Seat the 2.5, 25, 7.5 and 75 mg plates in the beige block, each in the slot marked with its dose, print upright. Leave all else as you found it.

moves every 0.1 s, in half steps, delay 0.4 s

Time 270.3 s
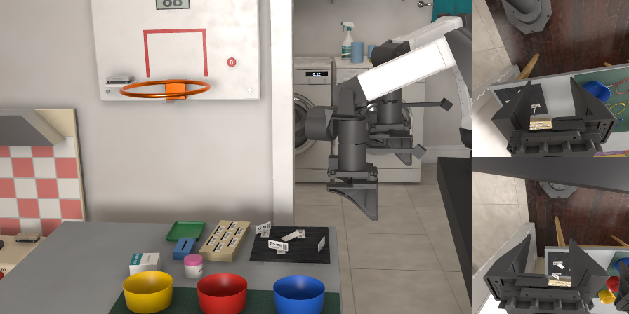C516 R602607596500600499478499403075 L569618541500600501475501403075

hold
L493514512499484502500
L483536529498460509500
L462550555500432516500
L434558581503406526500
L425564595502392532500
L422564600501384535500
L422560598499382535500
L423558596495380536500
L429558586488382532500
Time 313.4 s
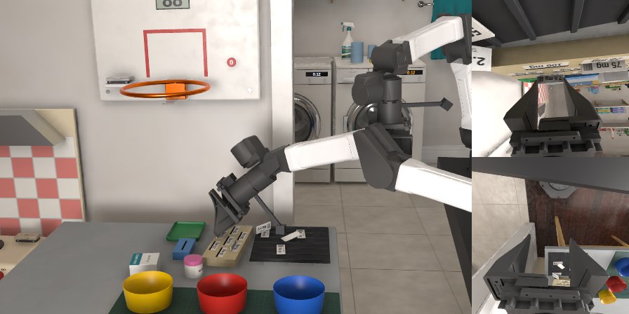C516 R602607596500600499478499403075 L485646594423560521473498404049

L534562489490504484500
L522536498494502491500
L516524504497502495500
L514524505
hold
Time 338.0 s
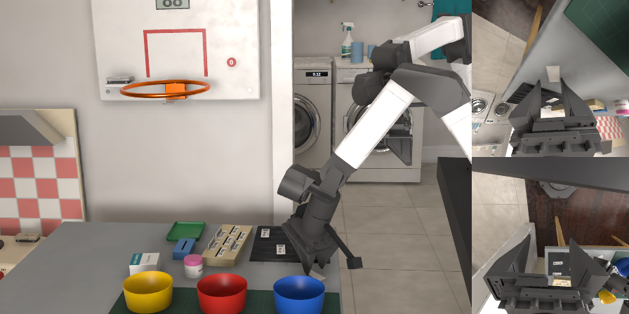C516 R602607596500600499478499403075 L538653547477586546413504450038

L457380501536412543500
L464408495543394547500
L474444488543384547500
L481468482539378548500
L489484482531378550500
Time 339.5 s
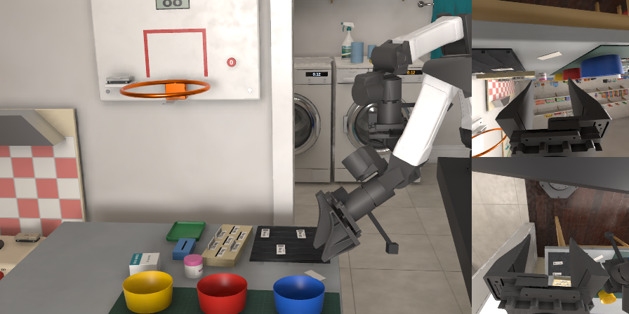C516 R602607596500600499478499403075 L542641544416552486516498401066

L501502489
hold
hold
L503502497
hold
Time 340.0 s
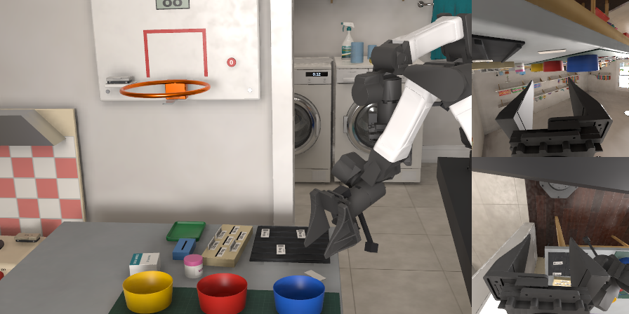C516 R602607596500600499478499403075 L540640546420536451552501415066

hold
hold
hold
hold
hold
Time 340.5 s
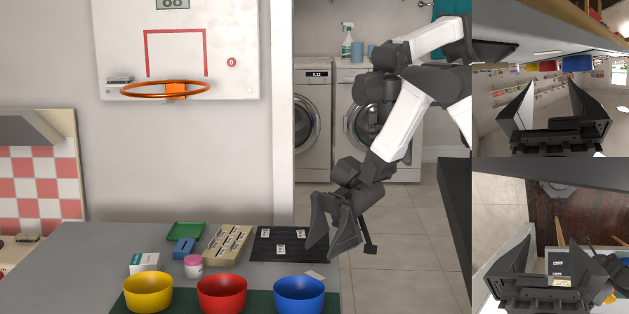C516 R602607596500600499478499403075 L541640544422535448555499416066

L506530500492502502500
L512554499490504501500
L514566497
L514568497
L511554493
L503538497
L494524508500502506500
L489518515502502508500
L489514515
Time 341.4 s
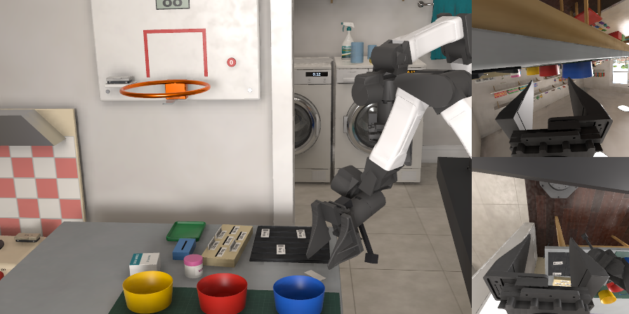C516 R602607596500600499478499403075 L542647544422534448554497416066

L491514515
L493512512
L493510512
L495510512
L495512512
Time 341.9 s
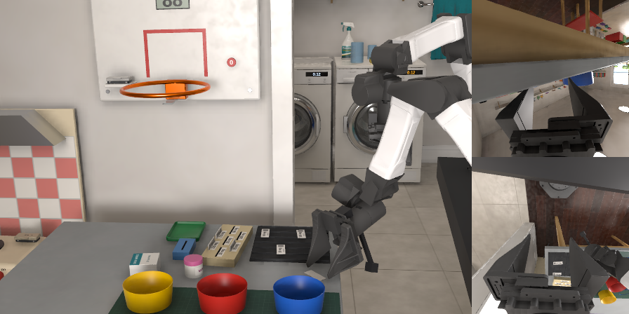C516 R602607596500600499478499403075 L541652544421534449554498416066

hold
hold
hold
hold
hold
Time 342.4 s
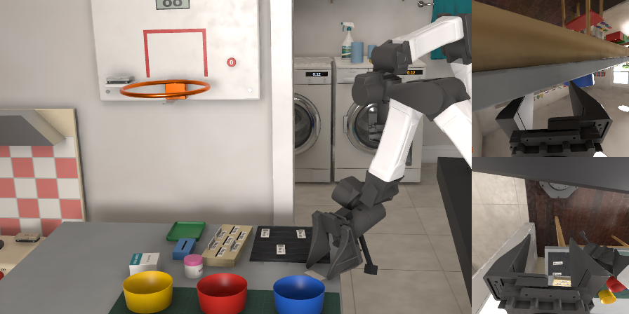C516 R602607596500600499478499403075 L541652545421533449554498416066

L495512512500500502476
hold
hold
hold
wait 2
L505476503499504494490
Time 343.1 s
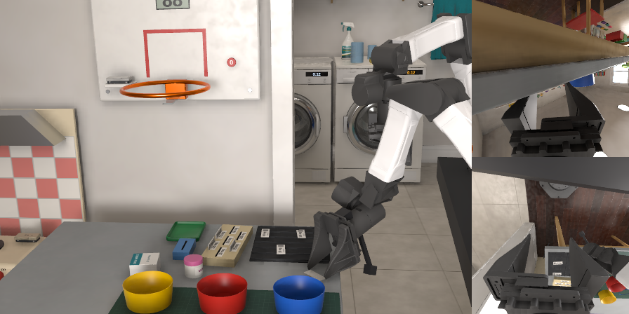C516 R602607596500600499478499403075 L541652545420532449554499416049

L507442504498510490500
L500422515507530480500
L490408525519554468500
L491424529524576457500
L491456529526590446500
L500484523519598435500
L513504519508604428500
L530524513500604419500
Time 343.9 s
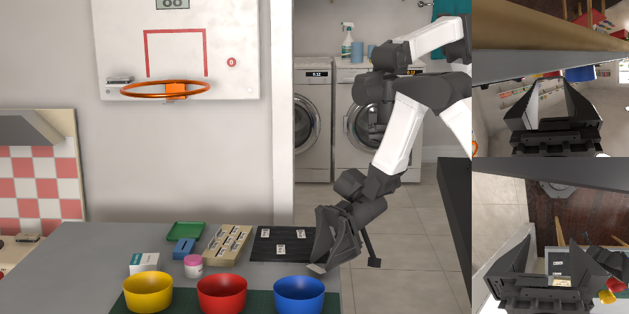C516 R602607596500600499478499403075 L542646545419537454548496412049

L548540500492604413500
L550538495486602411500
L546528493482600414500
L543526489477596417500
L547530484469596419500
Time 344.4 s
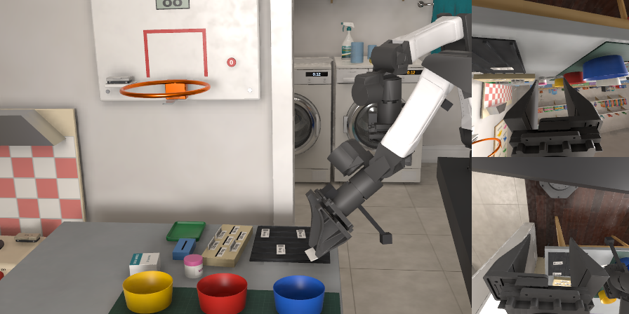C516 R602607596500600499478499403075 L538640545424564494507499400049

L555530482461596419500
L558526483454596423500
L550520477445594429500
L542516469436592436500
L538512470429592442500
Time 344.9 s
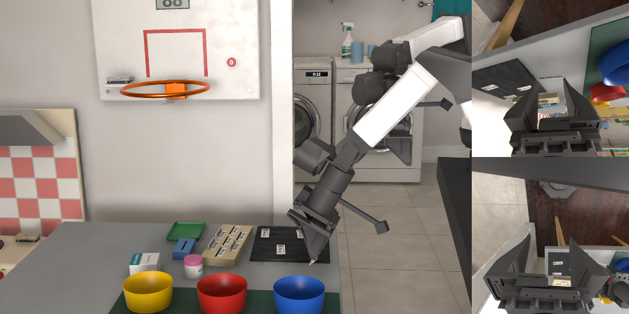C516 R602607596500600499478499403075 L538642545457589517459498409049

L534510471427590448500
L527510477431582458500
L521510478438572466500
L514510484451556477500
L508512490465540484500
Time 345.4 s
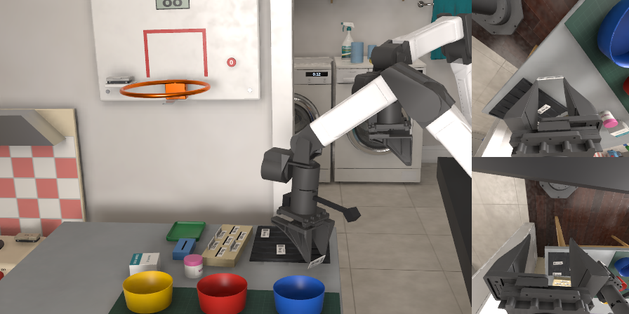C516 R602607596500600499478499403075 L539645545496600501418497443049

L504510491475526490500
L500506492484516494500
hold
hold
hold
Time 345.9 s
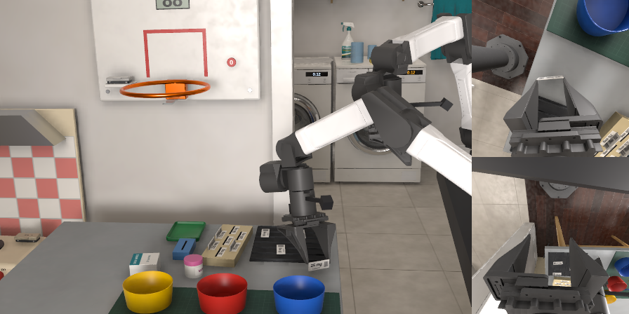C516 R602607596500600499478499403075 L541648546506597476404499473049

hold
L501508498
hold
hold
L506526500499504494500
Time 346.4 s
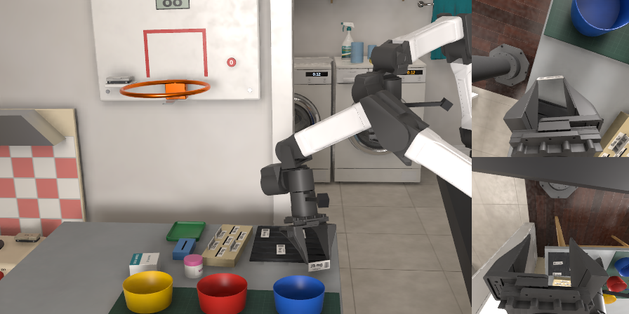C516 R602607596500600499478499403075 L541647545506595471403500478049

L513544503500504494500
L513550503
L515552502
L515550500500504492500
L515544500
L513538501
L513536501
L515534500
L515536500
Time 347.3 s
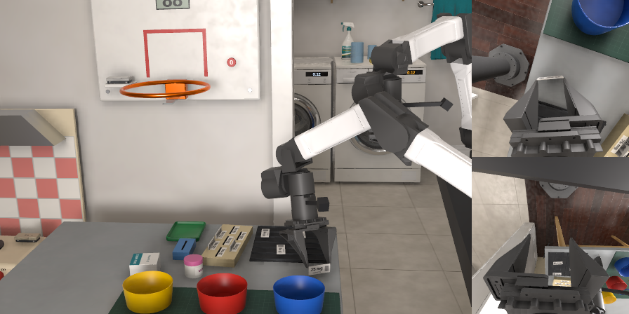C516 R602607596500600499478499403075 L541650545506595471402500478049

hold
hold
L508520500499502496500
L504506501500502498500
L502502501500502500500
hold
hold
L504504501502502500520
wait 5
